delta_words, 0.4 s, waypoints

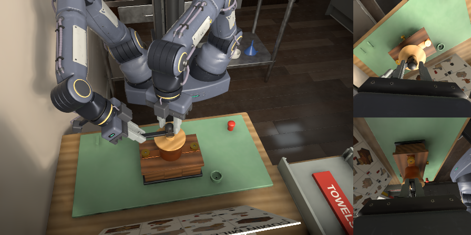R -104 569 454, 59 80 11, -18 0 98, 13. L -22 545 469, 0 100 0, 87 0 -49, 36. Base. Camera 758, 0 74 68, 100 0 0

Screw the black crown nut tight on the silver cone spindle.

R right 0 tipaway 0 close 12 L right 0 ccw 53 B500500500
